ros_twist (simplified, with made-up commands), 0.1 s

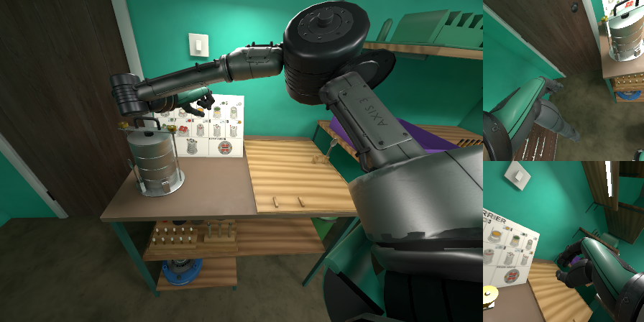R 614 -264 311, 24 -60 -76, 26 -71 65, 12, tips 15 34 124, 24 60 125, 7 61 125, -10 40 66, -21 39 60. L 458 244 330, 0 0 -100, -100 0 0, 96, tips 15 12 123, 21 -106 124, 4 -106 125, -13 -107 122, -28 -104 102. Base. Head -35 29. Camera 135 -52 499, 64 -50 -58, -57 -82 8

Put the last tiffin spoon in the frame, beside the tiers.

right_twist: {linear: {x: 0.000, y: 0.000, z: 0.000}, angular: {x: 0.00, y: 0.00, z: 0.00}}
right_gripper: {position: 0.012}
right_thumb: {thumb_x: 0.000, thumb_y: 0.000, thumb_z: 0.000}
right_index: {index_x: 0.000, index_y: 0.000, index_z: 0.000}
right_middle: {middle_x: 0.000, middle_y: 0.000, middle_z: 0.000}
right_ring: {ring_x: 0.000, ring_y: 0.000, ring_z: 0.000}
right_little: {little_x: 0.000, little_y: 0.000, little_z: 0.000}
left_twist: {linear: {x: 0.000, y: 0.000, z: 0.000}, angular: {x: 0.00, y: 0.00, z: 0.00}}
left_gripper: {position: 0.096}
left_thumb: {thumb_x: 0.000, thumb_y: 0.000, thumb_z: 0.000}
left_index: {index_x: 0.000, index_y: 0.000, index_z: 0.000}
left_middle: {middle_x: 0.000, middle_y: 0.000, middle_z: 0.000}
left_ring: {ring_x: 0.000, ring_y: 0.000, ring_z: 0.000}
left_little: {little_x: 0.000, little_y: 0.000, little_z: 0.000}
cmd_vel: {linear: {x: -0.083, y: -0.235}, angular: {z: 0.00}}
head: {pan: 0.00, tilt: 0.00}
